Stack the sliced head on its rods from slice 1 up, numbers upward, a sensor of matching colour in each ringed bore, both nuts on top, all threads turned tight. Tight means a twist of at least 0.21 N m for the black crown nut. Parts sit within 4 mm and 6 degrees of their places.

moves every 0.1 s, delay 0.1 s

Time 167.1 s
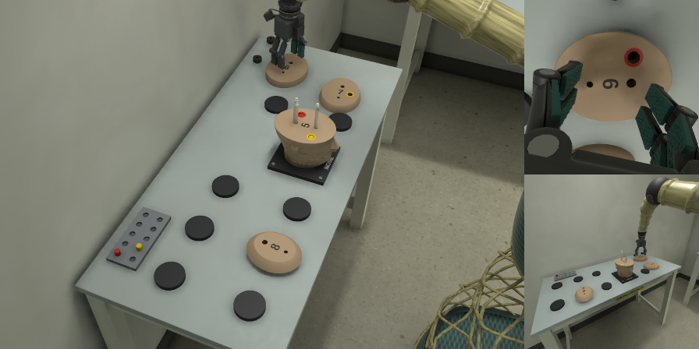C546 R520766632499600499574501567075e573650541

hold
hold
R500506499
R500513499
R500515500
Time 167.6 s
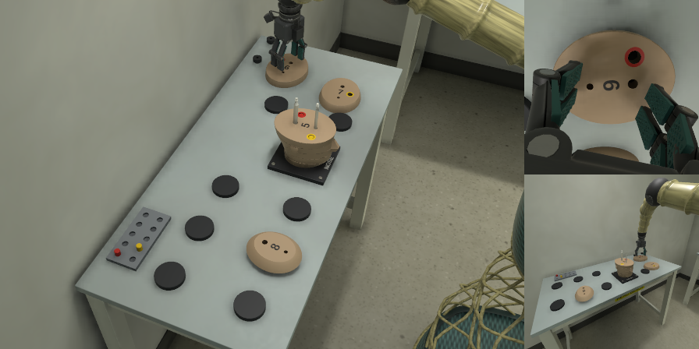C546 R520770631499600499575501566075e573651542

R500512500
R500508499
R501506499
R504505501
R508505502
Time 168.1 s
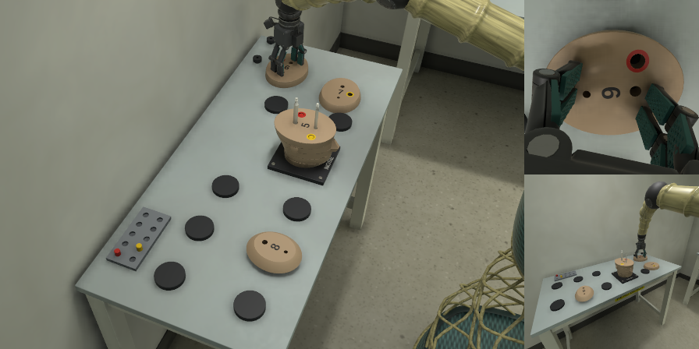C546 R520773632499600500575501566076e572654542

R510505504
R512505504
R518505507
R525505510
R528505511500501500500
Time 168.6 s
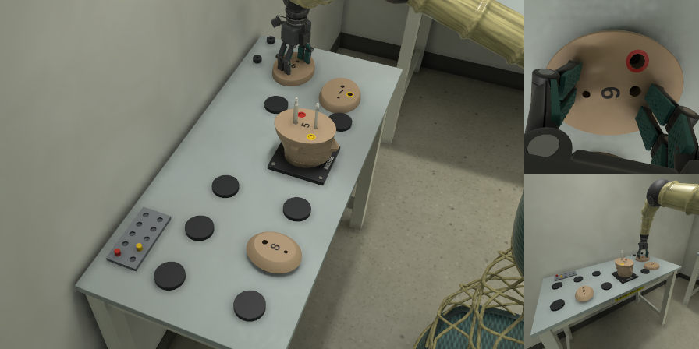C546 R527773634499600500575501566076e574651544

R529505511
R529505510500502499500
R529505510500503500500
R530505510500504500500
R530505509500505499500
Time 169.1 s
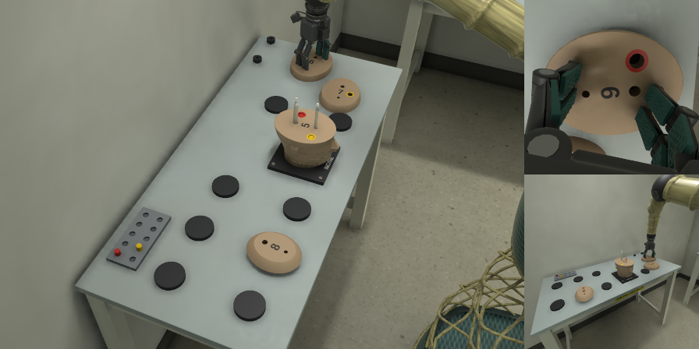C546 R542773640499600500577501563076e578646549

R529505507500506499500
R530505506500507500500
R531505505500507500500
R532505503500507499500
R531504501500507499500
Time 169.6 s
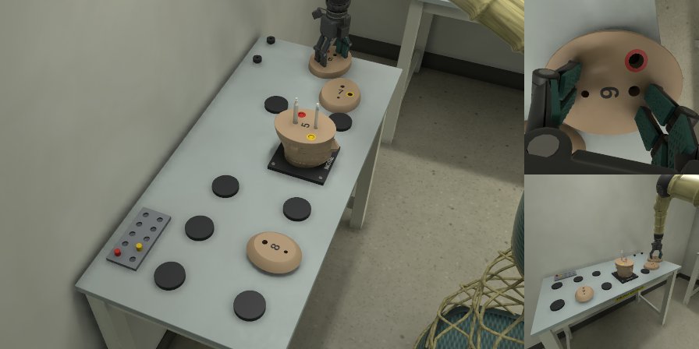C546 R559773644499600500585501552076e583640553

R530505499500506499500
R530504497500504499500
R531504495500503500500
R530504493500503500500e506491501
R530504491e505492500
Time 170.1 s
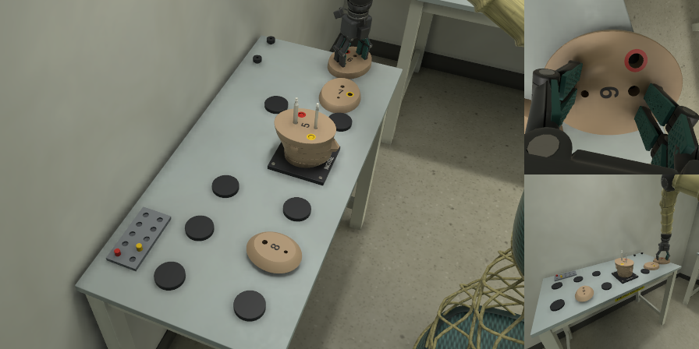C546 R574773642498600500589501546076e587634555

R528504488500501499500e507489501
R528504487e509488502
R528504485
R526504484
R525504482
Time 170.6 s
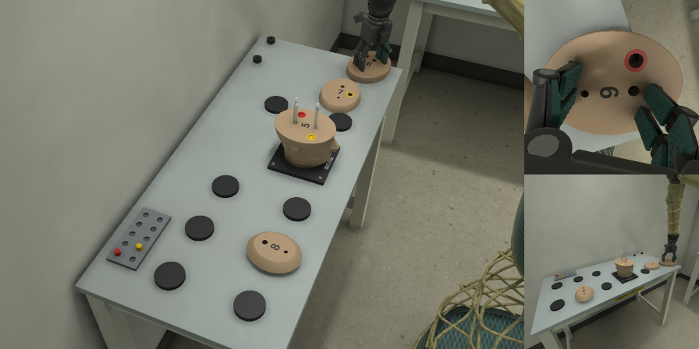C546 R589773635499600500590501544076e592626555

R524504481
R523504480
R522504479
R520505480
R517505483
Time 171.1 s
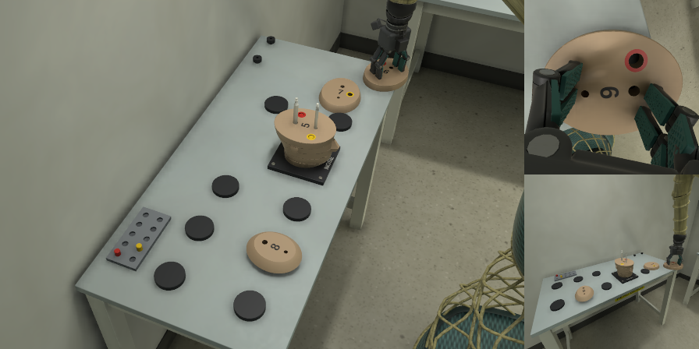C546 R600773625499600500590501545076e597619554

R511505489
hold
hold
hold
R501499499500500500504
R501494499
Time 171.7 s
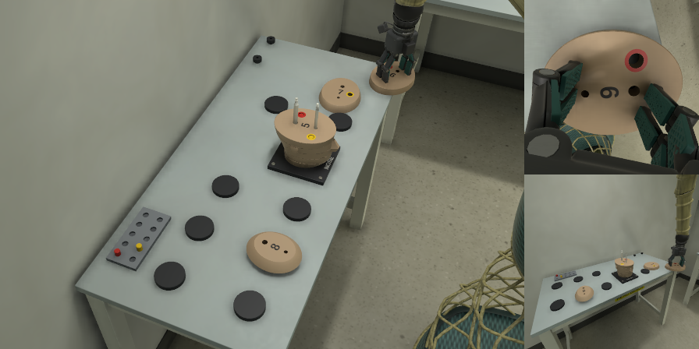C546 R603773622499600500590501544076e600616554

R500488500
R500485499
R500489499
hold
hold
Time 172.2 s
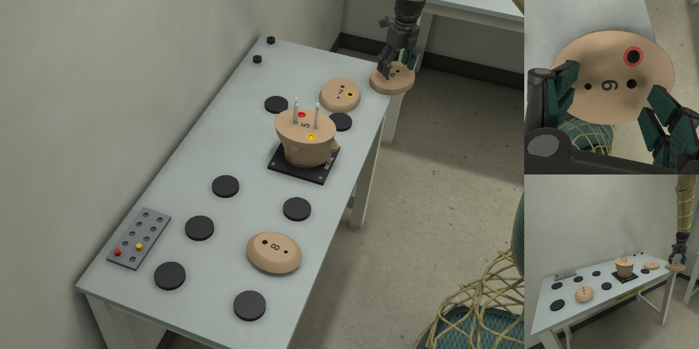C546 R604768622499600500590501545080e600613550

hold
hold
hold
hold
R499500499
hold
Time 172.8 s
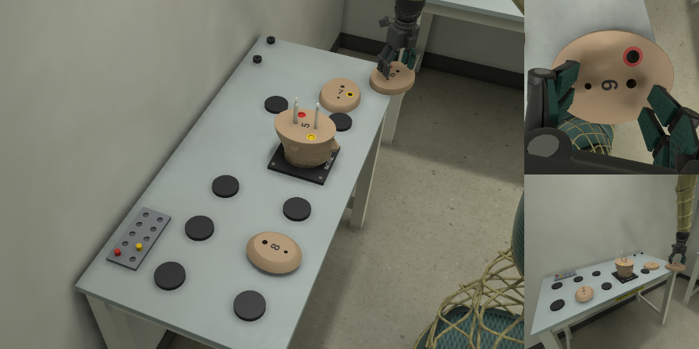C546 R604768622499600500590501544080e600614550

hold
hold
R505491497497501502490
R510481495493502505500
R516471492488503511500
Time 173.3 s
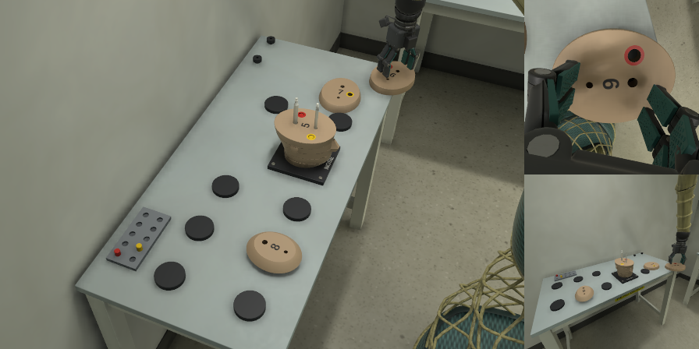C546 R605765621497600497590504543071e605610552

R519465489483505516500
R522464488481506520500
R522465487481506523500
R521466486484507525500e576481530
R522468486487508527500e569488523
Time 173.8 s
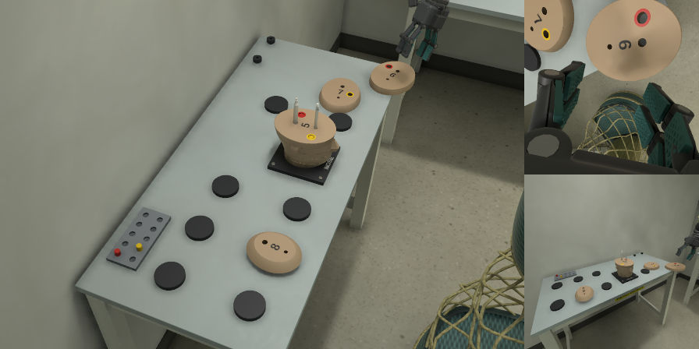C546 R614749616466590472586542529070e638595567

R522472484489510527500e559493520
R523478483491511528500e541500517
R521494483494513528500e525513526
R516511485497515527500e515528540
R508525492499517525500e507544552
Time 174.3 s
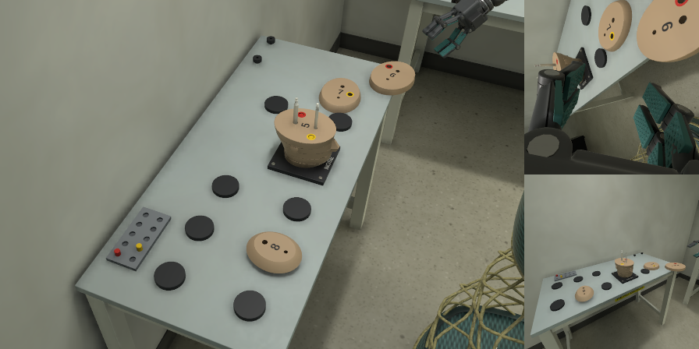C546 R626736607422555470556583504070e664594578

R502534497501519523500e501558558
R498535500502519519500e497561553
R497532501503519515500e500558545
R496529501504519513500e517555540
R496529502504520511500e534554538
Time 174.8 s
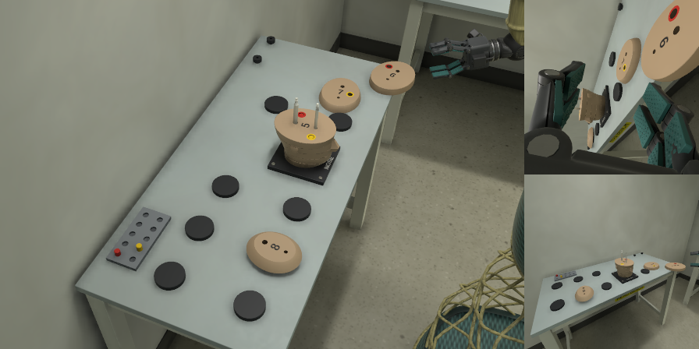C546 R627753605402519501519598494070e666622605

R496530503503520509500
R495530503503519507500
R494530503503519504500
R494529502503519502500
R494527502502516501500
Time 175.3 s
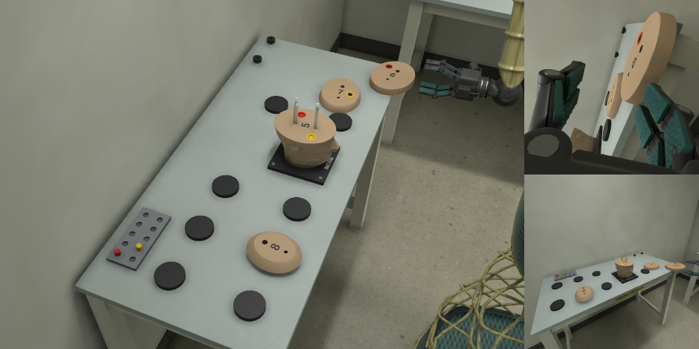C546 R624769607407503538501600497070e688653623

R495524503501511500500
R496517502501506500500
hold
R500501498
hold
